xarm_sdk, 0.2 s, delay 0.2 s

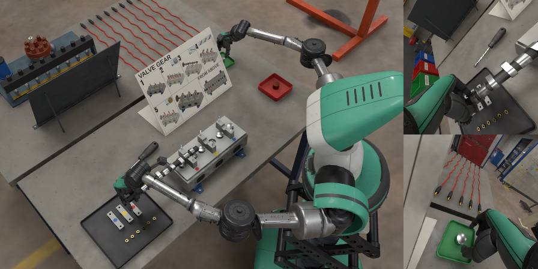R 551 -674 65, 7 7 -99, 66 -75 -1, 28, tips 15 17 124, 15 76 125, 6 43 74, -10 40 66, -21 39 59. L 702 204 133, -10 23 -97, -81 55 21, 2, tips 15 -34 124, 16 -58 126, 7 -45 63, -10 -43 56, -22 -42 51. Base. Camera 294 827 1404, 15 -59 -80, -98 -22 -2
right.set_servo_cartesian([550.6, -674.2, 64.8, -179.4, -5.7, 41.4])
right.set_gripper_position(245)
right.move_thumb(15.1, 17.1, 123.9)
right.move_index(15.2, 76.3, 125.4)
right.move_middle(6.5, 43.2, 73.9)
right.move_ring(-9.6, 40.1, 66.3)
right.move_little(-21.1, 38.8, 59.4)
left.set_servo_cartesian([702.0, 204.4, 132.5, 167.6, 7.8, -126.1])
left.set_gripper_position(21)
left.move_thumb(15.4, -33.9, 123.9)
left.move_index(15.8, -57.7, 125.7)
left.move_middle(6.5, -44.9, 62.6)
left.move_ring(-9.8, -42.6, 55.8)
left.move_little(-22.0, -41.6, 51.0)
base.move(0.0, 0.0, 0.0)

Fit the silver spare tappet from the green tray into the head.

right.set_servo_cartesian([551.5, -676.6, 55.9, -179.8, -5.8, 41.5])
right.set_gripper_position(246)
right.move_thumb(15.5, 17.9, 123.9)
right.move_index(15.1, 75.9, 125.4)
right.move_middle(6.5, 43.2, 74.0)
right.move_ring(-9.6, 40.2, 65.6)
right.move_little(-21.0, 38.6, 58.9)
left.set_servo_cartesian([700.9, 203.9, 136.3, 167.6, 7.8, -125.9])
left.set_gripper_position(0)
left.move_thumb(20.9, -63.0, 110.9)
left.move_index(22.0, -27.8, 110.8)
left.move_ring(-9.8, -42.0, 56.1)
left.move_little(-21.7, -41.7, 51.1)
base.move(0.0, -0.1, 0.0)
